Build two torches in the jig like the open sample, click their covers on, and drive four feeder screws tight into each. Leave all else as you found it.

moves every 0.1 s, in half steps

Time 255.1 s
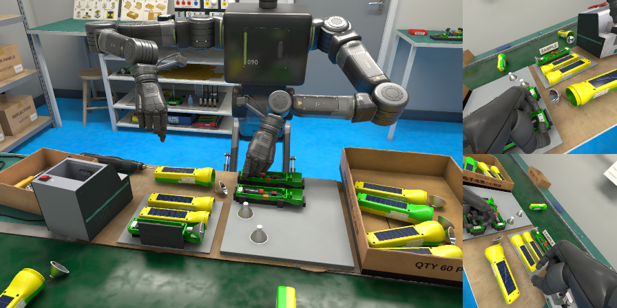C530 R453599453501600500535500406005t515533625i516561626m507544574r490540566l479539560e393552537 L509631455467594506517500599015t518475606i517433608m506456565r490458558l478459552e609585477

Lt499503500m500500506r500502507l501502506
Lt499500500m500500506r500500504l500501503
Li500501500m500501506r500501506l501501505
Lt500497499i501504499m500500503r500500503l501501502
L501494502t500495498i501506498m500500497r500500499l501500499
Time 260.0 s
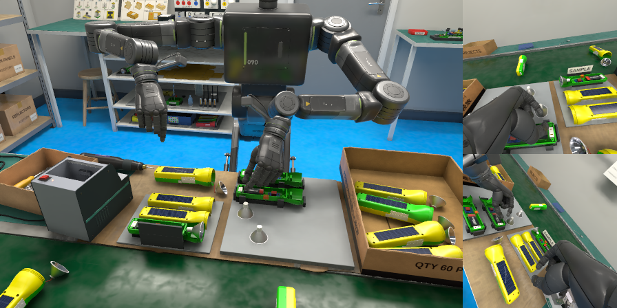C530 R452599453501600500535500406005t515533625i516561626m507544574r490540566l479539560e393552537 L510622429451587494488500599005t516469623i516439624m507457572r490460565l479461558e608584476

L504498467497490517500t500498500i500502500m500500501r500499500l500501500
L504500467496490515500t500504501i499494501m500500502r500500502l500500502
L503500468497492512500t499503501i499496501
L503500470498494510500e498504501
L504500476497496508500e498502501
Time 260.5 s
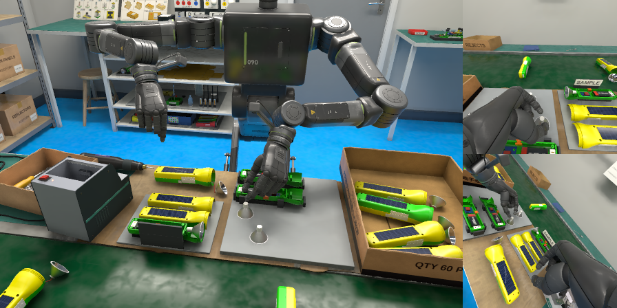C530 R452599453501600500535500406005t515533625i516561626m507544574r490540566l479539560e393552537 L510622420442580488480500598010t515471624i515435625m507457574r490460566l479461560e608587478

L503504488498496505500e498504501
L501508497
L501506502
hold
hold
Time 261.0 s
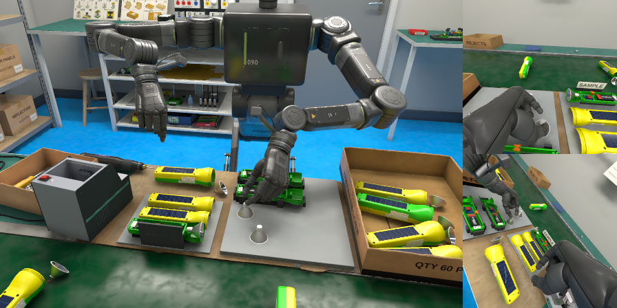C530 R452599453501600500535500406005t515533625i516561626m507544574r490540566l479539560e393552537 L510623418440579487478500598011t515472624i515435625m507457574r490460566l479461560e608588478

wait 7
L501514502
L498528501501502502500
L498530501
L501518502
L502508504
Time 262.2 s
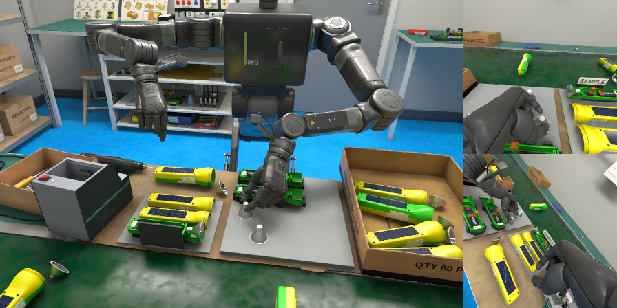C530 R452599453501600500535500406005t515533625i516561626m507544574r490540566l479539560e393552537 L510629418439579488479499598011t515472624i515435625m507457574r490460566l479461560e607590479

hold
hold
hold
L502498499t500495500i500505500
hold
Lt500495500i500505500
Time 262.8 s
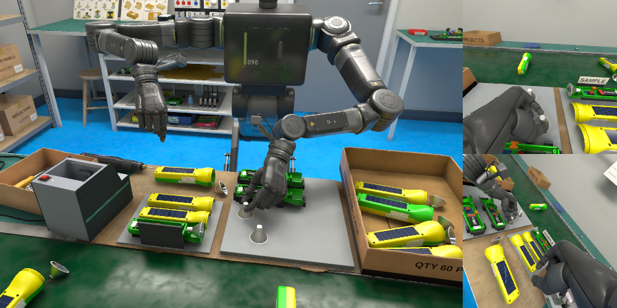C530 R452599453501600500535500406005t515533625i516561626m507544574r490540566l479539560e393552537 L510629418439579488479499598005t515468624i515439626m507457574r490460566l479461560e607591480

L503496501t500496500i500505500
Lt500496500i501505500
Lt500496500i501506500
Lt501497499i501504499
Lt501493497i501508496m500500498r500500498l500500498
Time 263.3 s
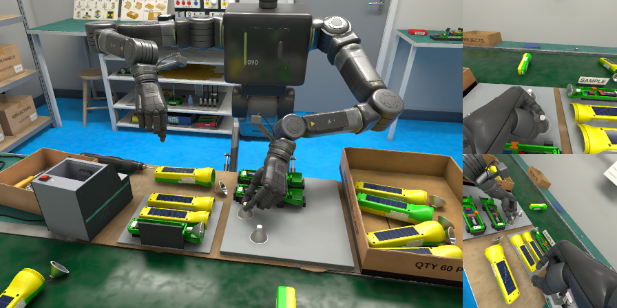C530 R452599453501600500535500406005t515533625i516561626m507544574r490540566l479539560e393552537 L510629418439579488479500598001t515466625i516443626m507457574r490460566l479461560e607590480

Lt501490496i501510495m500500497r500500497l501500497
Li501509497m500500497r500500497
Lt501489497i502509497m500500497r500500497l501499497
Lm500500497r500500497
Li502510497m500500497r500500497l500500498
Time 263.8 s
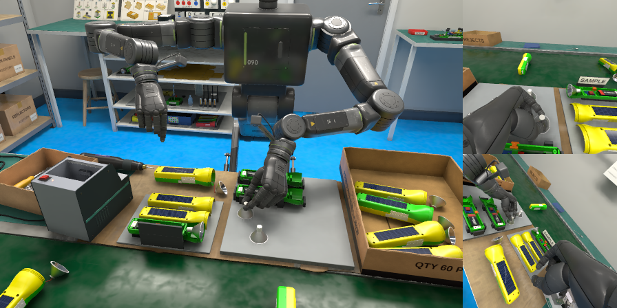C530 R452599453501600500535500406005t515533625i516561626m507544574r490540566l479539560e393552537 L510629418439579488479500598000t515465624i517443625m507456569r490460561l479460555e607590480

Lt501490497i501510497m500500497r500500497l500500498
hold
L501494502m500500497r500499497l500499498
L501478502
L504456503500500496500m500500497l500499498e502472486
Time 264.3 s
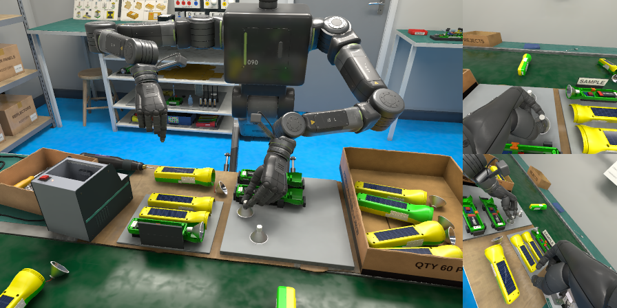C530 R452599453501600500535500406005t515533625i516561626m507544574r490540566l479539560e393552537 L510627418440579488479500598000t515464624i516443626m507456565r490459557l478459552e607590479

L513432505504506471500e495434467
L527420511508514446500m500499498r499499499l500499499e482404453
L538434520510520427500e470398454
L548462526510522418500e461410463
L550482527509522416500r500498499e453424471
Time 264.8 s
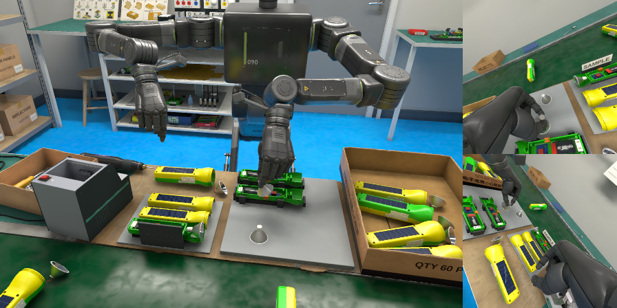C530 R452599453501600500535500406005t515533625i516561626m507544574r490540566l479539560e393552537 L520614422487599498493501600000t515464624i516443626m507455563r490458556l478458551e603570470

L551492529507522415500
L552502531502520415500
L555508532498522415500
L554524530495520423500e453478493
L548538526494516436500e461494496
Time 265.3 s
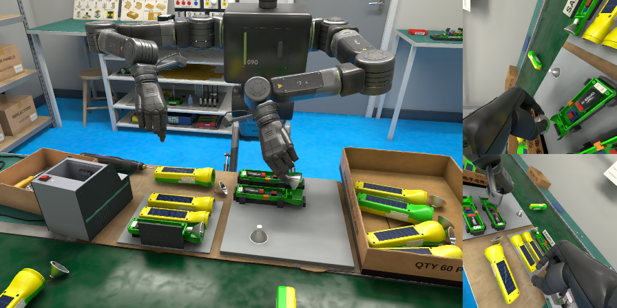C530 R452599453501600500535500406005t515533625i516561626m507544574r490540566l479539560e393552537 L535616429554584494511500599000t515464624i516443626m507455563r490457556l478458551e591559466

L530546517495510460500e471512498
L513544509499504483500e483522501
L504526503e492514502
hold
hold
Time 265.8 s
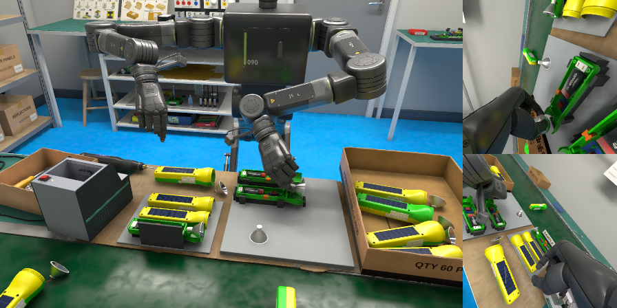C530 R453599453501600500535500406005t515533625i516561626m507544574r490540566l479539560e393552537 L538623431564577491514500599000t515464624i516443626m507455563r490457556l478458551e587562466

hold
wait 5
L501500502
L501502502498502496500
L499504503
L501506502
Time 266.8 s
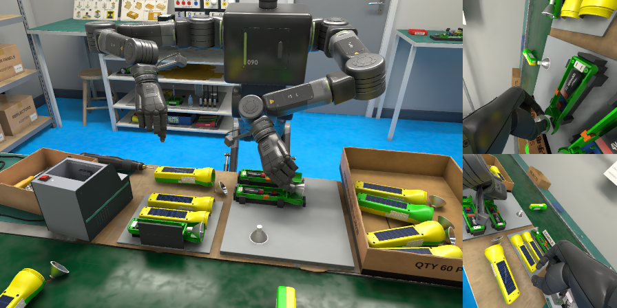C530 R452599453501600500535500406005t515533625i516561626m507544574r490540566l479539560e393552537 L538624431565576490515500599000t515464624i516443626m507455563r490457556l478458551e586562466

L503508501
L504508503
L502508504
L501508502
L501508502
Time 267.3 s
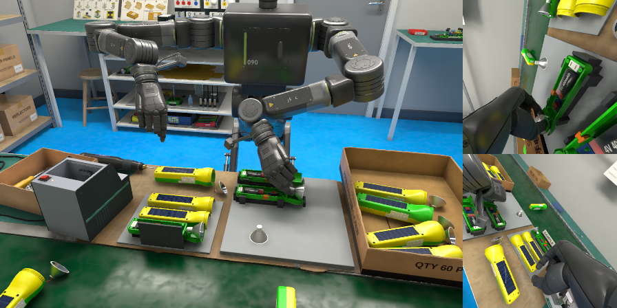C530 R452599453501600500535500406005t515533625i516561626m507544574r490540566l479539560e393552537 L538626431565576490515500599000t515464624i516443626m507455563r490457556l478458551e586563467

L503506501
L503504501
L503502501
hold
hold
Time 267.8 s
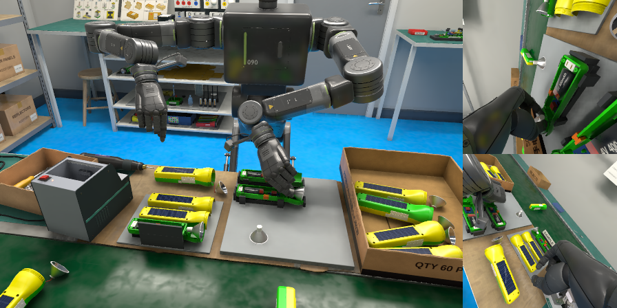C530 R452599454501600500535500406005t515533625i516561626m507544574r490540566l479539560e393552537 L538628431565576490515500599000t515464624i516443626m507455563r490457556l478458551e586564467

Lt501495499i501506498
Lt500499500i500501500
Lt500501500i500499500
Lt500501500i500498500
Lt500502500i500497500
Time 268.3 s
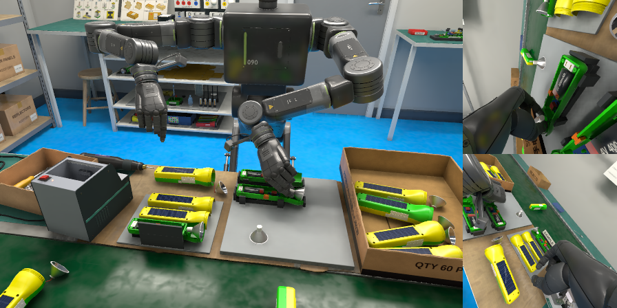C530 R452599453501600500535500406005t515533625i516561626m507544574r490540566l479539560e393552537 L538628431565576490515500599003t515467624i516442626m507455563r490457556l478458551e586564467

Lt500502500
Lt500504500i499495500
Lt500505500i499495500
Lt501505500i499495500
Lt501505500i499495500
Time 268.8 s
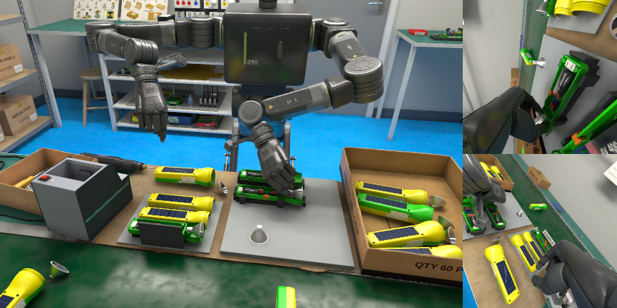C530 R453599453501600500535500406005t515533625i516561626m507544574r490540566l479539560e393552537 L538628431565576490515500599006t514468624i516439625m507455563r490457556l478458551e586564467

L501496502t501506500i499495501
L501488502i499495501
L501478502t501502501i500498500m499501512r500503510l501503509
L503466501t501494500i501505499m499501510r500503509l501503507
L503468501t501489498i502511497m500500504r500501504l501501503
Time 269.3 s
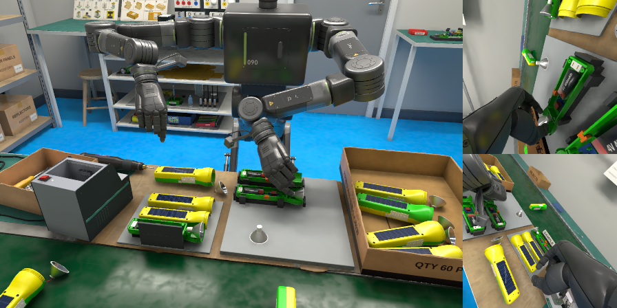C530 R452599453501600500535500406005t515533625i516561626m507544574r490540566l479539560e393552537 L538624431565576490515500599009t515471624i515436625m506457571r490460563l479461557e586562466

L503480501t500500501i500499501m500500503r500500503l500500502
Li499496501m500500502r500500502
hold
Lm500500501r500500501
Lm500500501
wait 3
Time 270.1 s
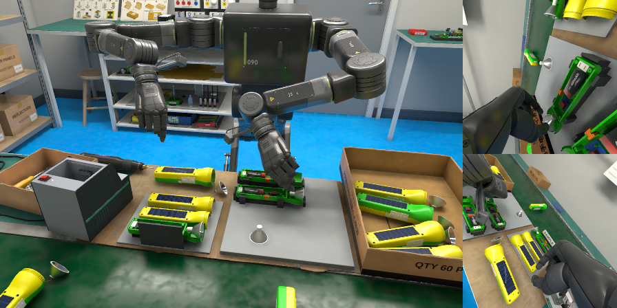C530 R452599453501600500535500406005t515533625i516561626m507544574r490540566l479539560e393552537 L538622431565576490515500599009t515471625i515436625m506457574r490460566l478461559e587561466

L493494486501496513500t500501500i500498500
L485490467502492528500
L477490447505486553500e532504503
L472494436506482574500e552514507
L473496433503478587500e563528512
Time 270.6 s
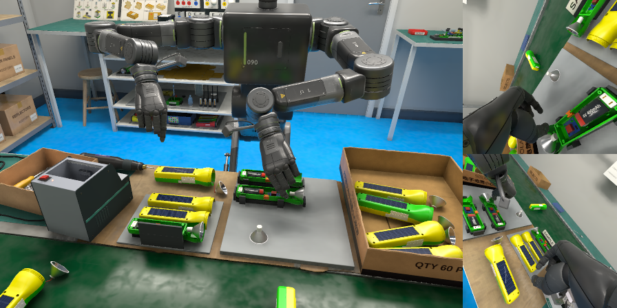C530 R452599453501600500535500406005t515533625i516561626m507544574r490540566l479539560e393552537 L532621421537593498506500600011t515471625i515435625m506456574r490460566l478461559e592562467

L477498436500476590500e568542519
L476498440496478590500e564552523
L476502440491478590500e555560527
L475504441489478585500e540564528
L474504444488480574500e519562526
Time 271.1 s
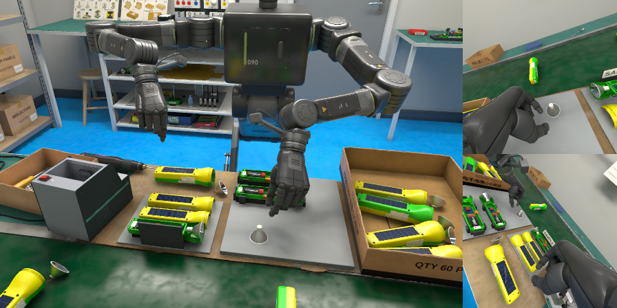C530 R453599453501600500535500406005t515533625i516561626m507544574r490540566l479539560e393552537 L523622405463593494486500599011t515471625i515435625m506456574r490460566l478461559e606575472

L477510456490486553500
L483512468494492534500
L491510485497496517500
hold
hold
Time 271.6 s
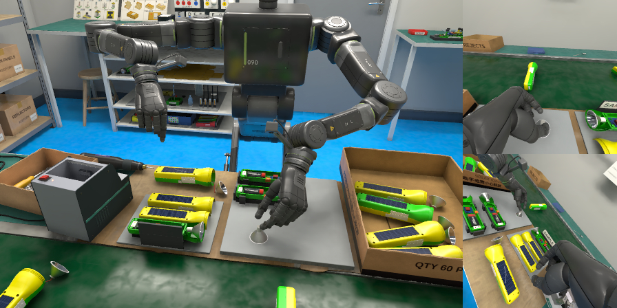C530 R452599453501600500535500406005t515533625i516561626m507544574r490540566l479539560e393552537 L518623397440579487478500598011t515471625i515435625m506456574r490460566l478461559e605583475

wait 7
L501496502
hold
hold
L499512503
L496526502498502501500
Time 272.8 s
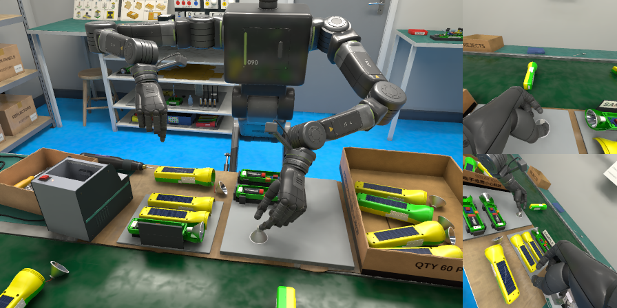C530 R453599453501600500535500406005t515533625i516561626m507544574r490540566l479539560e393552537 L517625398440579487479500598011t515471625i515435625m506456574r490460566l478461559e605583475

L498528501
L502518499
hold
hold
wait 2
L504498503t500496499i500502500
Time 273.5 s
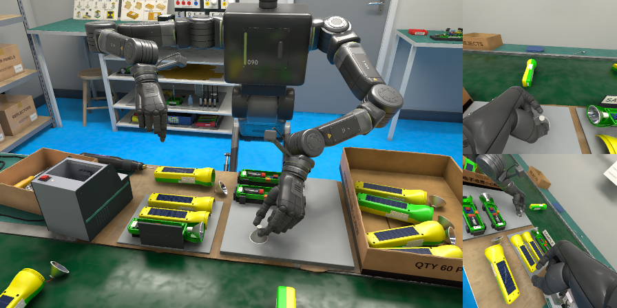C530 R453599453501600500535500406005t515533625i516561626m507544574r490540566l479539560e393552537 L517629397440579487479501598011t515471625i515435625m506456574r490460566l478461559e604586476

Lt500494499i500504500
Lt500494500i500504500
Li500504500
L503498501t500497500i500504500
Lt500496500i501504500
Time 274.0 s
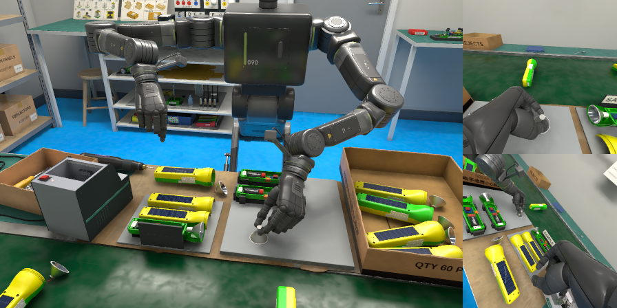C530 R452599453501600500535500406005t515533625i516561626m507544574r490540566l479539560e393552537 L517629397440579487479501598002t515465625i516440626m506456574r490460566l478461559e604586476

Lt500497500i500501500
L503484501t500496499i500504499m500500499
L503462501t500492497i501508497m500500497r500500497l501500498
L508436516503504488500t501491496i502510496e513456485
L518418547506510466500t501490497i502511497m500500497r500500497l501500497e518428476
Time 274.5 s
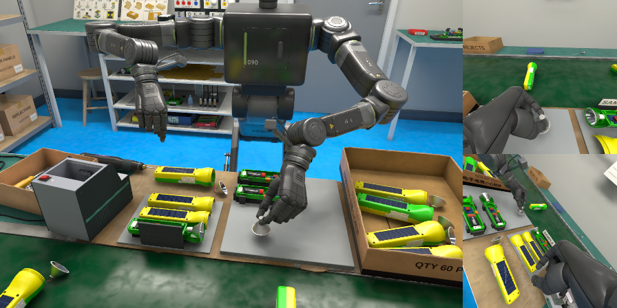C530 R453599453501600500535500406005t515533625i516561626m507544574r490540566l479539560e393552537 L519621399444582489481500598000t515464624i516442625m506456572r490460563l479461558e606582475

L526422578510516442500m500500497r500500497e515414475
L536454605510520422500m500500497l501500498e498420477
L540480618510522409500m500500497r500500497l500500498e478426477
L542494622508524404500e458436476
L541500624503524403500m500500497r500499497l500500498e443446478
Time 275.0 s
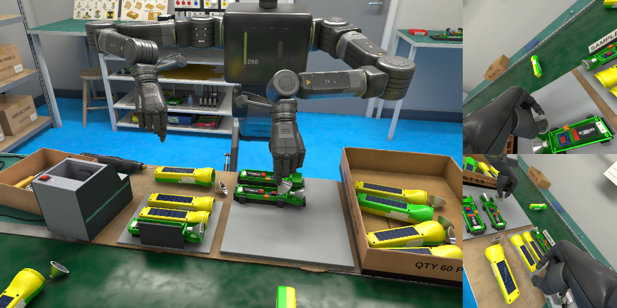C530 R452599454501600500535500406005t515533625i516561626m507544574r490540566l479539560e393552537 L530613426510599499499501600000t515464624i516442626m506456567r490460560l479461554e604563469

L542506628500524405500e433456480
L541512620499522417500m500500497r500499498l500499498e426448484
L538528606497518433500e423444487
L530540574497510455500e430454493
L518548538498504477500t502490497m500499498r499499499l500499499e450484497
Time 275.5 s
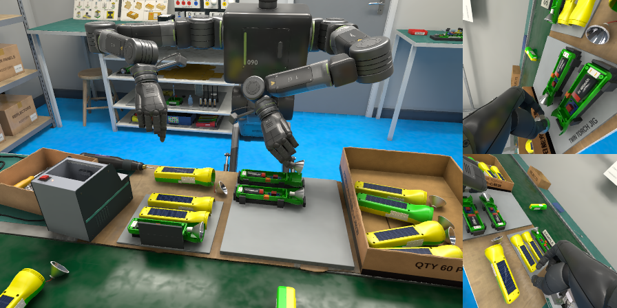C530 R452599454501600500535500406005t515533625i516561626m507544574r490540566l479539560e393552537 L541619451562578491514501599000t515464624i516442626m507456564r490459557l478460552e588551466

L508540512e473506499
L504522503501500497500t502491497i501508497l500499499
Lt501494498i500505498m500500501r500499500
L501498502t501495499i500504499m500501502r500500501l501500501
Lm500501503r500500502l501501502
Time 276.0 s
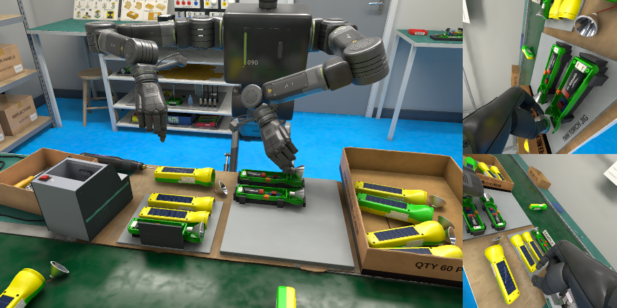C530 R453599453501600500535500406005t515533625i516561626m507544574r490540566l479539560e393552537 L541623451564577491514500599000t516464624i516441626m507456564r490458557l478459552e584552466

Lm500501503r500501503l501501502
Lt501496499l500501502
hold
hold
L501498502500502500500
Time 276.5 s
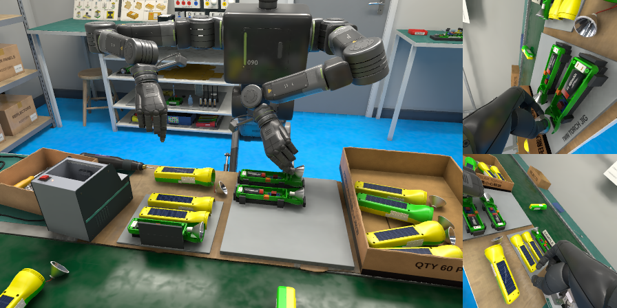C530 R452599453501600500535500406005t515533625i516561626m507544574r490540566l479539560e393552537 L541623451564577491514500599000t516464625i516441626m507456567r490459560l478460554e584552466

L500500504499506498500
L500504504498508496500
L501506502
L501508502
L503508501
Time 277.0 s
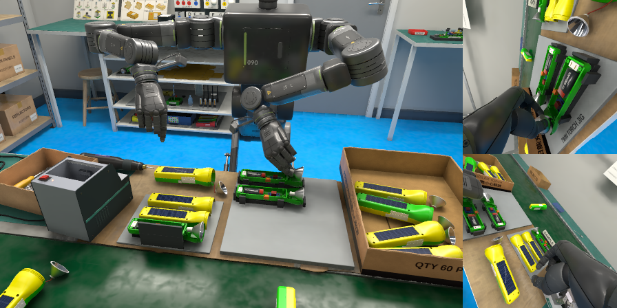C530 R452599453501600500535500406005t515533625i516561626m507544574r490540566l479539560e393552537 L541625451565575488518500598000t516464625i516441626m507456567r490459560l478460554e583552466

L503508501
L503508501
L501508502
L501508502
L501506502
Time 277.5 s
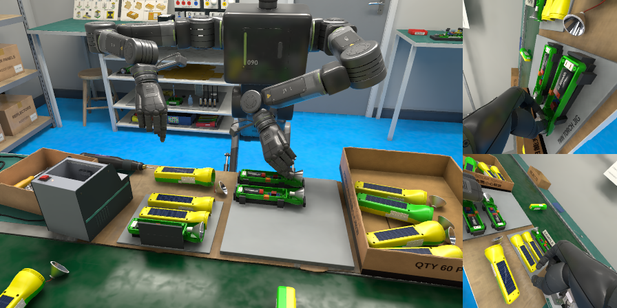C530 R452599453501600500535500406005t515533625i516561626m507544574r490540566l479539560e393552537 L541627451565575488518500598000t516464625i516441626m507456567r490459560l478460554e583554466

Lt499496498m500500501
hold
hold
Lt501495499i501506498
Lt501496499i501505498
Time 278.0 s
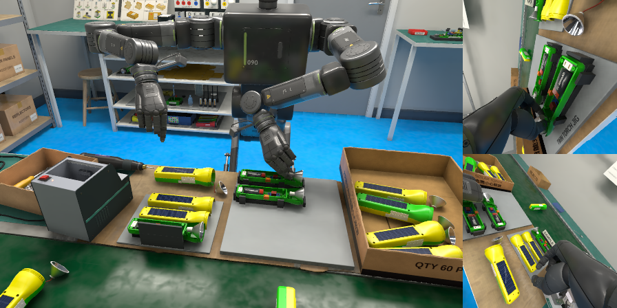C530 R452599453501600500535500406005t515533625i516561626m507544574r490540566l479539560e393552537 L541627451564575488518500598000t515464624i516441626m507456567r490459560l478460554e583555466

Lt500499500i500501500
Lt500501500i500499500
Li500499500
Lt500502500i500498500
Lt500502500i499497500
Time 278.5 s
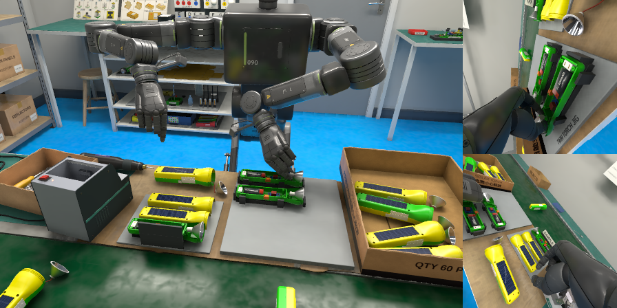C530 R452599453501600500535500406005t515533625i516561626m507544574r490540566l479539560e393552537 L541627451564575488518500598003t515466624i516439626m507456568r490459560l478460554e583554466

Lt500504500i499495500
hold
Lt500504500
Lt500504500i499496500
L503498501t500505500
L503490501
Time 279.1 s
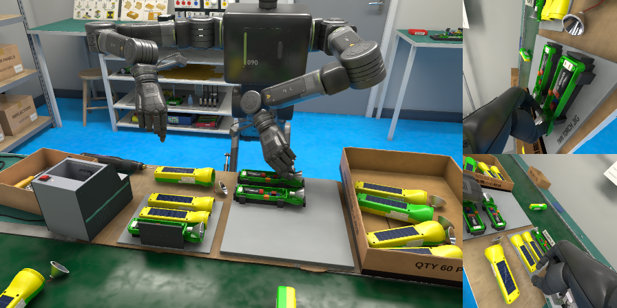C530 R452599453501600500535500406005t515533625i516561626m507544574r490540566l479539560e393552537 L541627451564575488518500598008t514469623i515436625m507456568r490459560l478460554e583554466

L504482503t501504501i499496501
L503472501t501500501i500501500m500500507r500501506l501501505
L503466501t501494499i501507498m500500505r500501505l501501504
L501474502t500498500i500504499m499500505r500501505l501500504
Lt500495499i501505499m499500501r500500501l500500501
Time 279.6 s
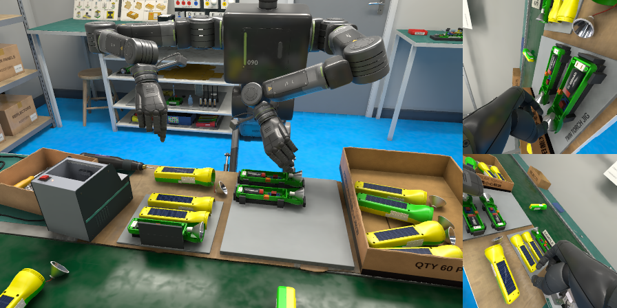C530 R453599453501600500535500406005t515533625i516561626m507544574r490540566l479539560e393552537 L541621451564576488518500598006t515468624i515438625m506457573r490460565l479461559e584551466

Lt500501500i500498500m500500501r500500501l500500501
Lt500496499i500503499m500500499r500500499l500500499
Lt500503501i499497501m500500501r500500501l500500501
hold
Lr500500501
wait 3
L487504501t500494500i501505500
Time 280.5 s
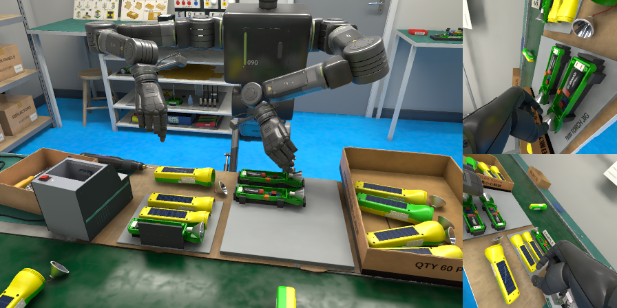C530 R452599453501600500535500406005t515533625i516561626m507544574r490540566l479539560e393552537 L541621451564575488518500598008t515470624i515436625m506457574r490460566l478461560e584551466

L473512504
L478516504t500494500i501505500e470510501
L492514502t500495500i500505500
L502512499t500495500i500505500
L503510501t500495500i500505500
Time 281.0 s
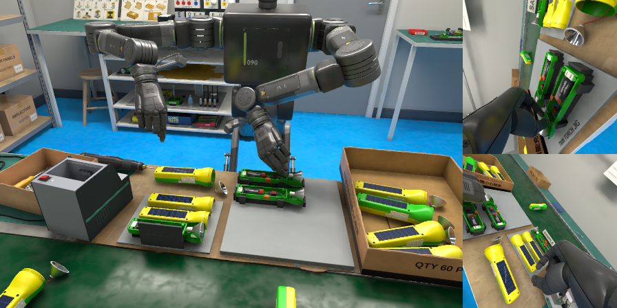C530 R452599453501600500534500406005t515533625i516561626m507544574r490540566l479539560e393552537 L537625451565575488518500598000t515461625i516444626m506457574r490460566l478461560e580553466

L501506502t500495500i501505500
L501504502t500497499i501503499
L505500502t500492497i501508497m500500498r500500498l501500498
L512498501t500493498m500500497r500500497l501500497
L513498500t500494499i500505499m500500497r500500497
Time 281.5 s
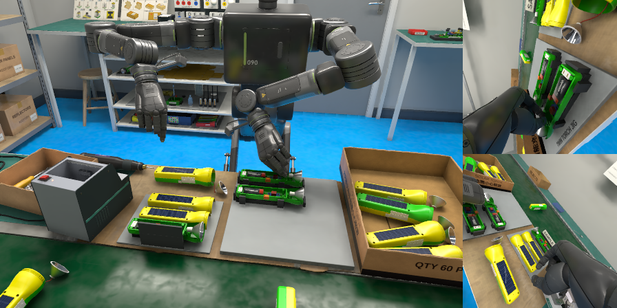C530 R452599453501600500535500406005t515533625i516561626m507544574r490540566l479539560e393552537 L537626452564575488518500598000t515458624i516447625m506457573r490460565l479461558e580554466

L513498499i501505499m500500497r500500497l500500497
Lm500500497l500499498
L504496500r500499498
L499492503t501495498
L497484504i501505498
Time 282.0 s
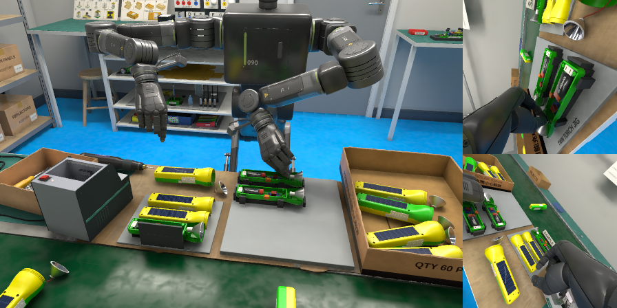C530 R452599453501600500535500406005t515533625i516561626m507544574r490540566l479539560e393552537 L539626451564575488518500598000t515458625i517447626m506457569r490459561l479460555e582554466

L499474503
L504470500
L507478501t500496498
hold
L501498502m500499499
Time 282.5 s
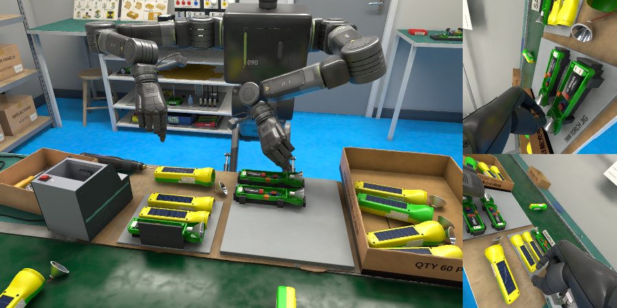C530 R453599453501600500535500406005t515533625i516561626m507544574r490540566l479539560e393552537 L539621451564576488518500598000t515458624i517447626m506457569r490459561l479460555e583551466

hold
hold
Li500504499
hold
Li501504499
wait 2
R490486507 L493494499499500503500t500500499i500500499m500500501
R472474515 L478492495500500504500t499516502i498485502m500501503r500500502l500500502
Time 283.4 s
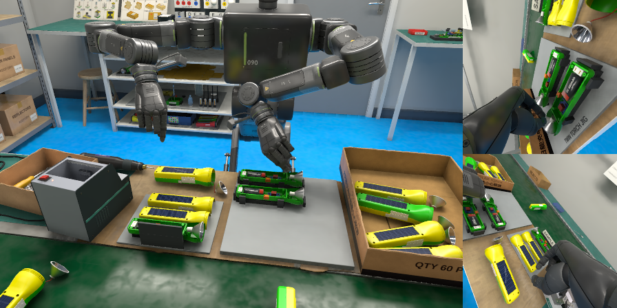C530 R452599454500600500535500406005t515533625i516561626m507544574r490540566l479539560e393552537 L538621451564576488518500598000t515458624i517447626m506456568r490459561l479460555e582551466

R440468528 L455494488500500509500t500533501i498468501m500501505l500501503
R410468540 L438498485502498514500t500536500i498466500m500500505r500500502e461502503
R395468545 L430498482504498518500m500500502r500500502l500501502
R398468546 L429496480503500521500t500511498i500491498m500500502r500500502
R420474537501500502500 L431500479504500522500t500503499m500500501r500500502
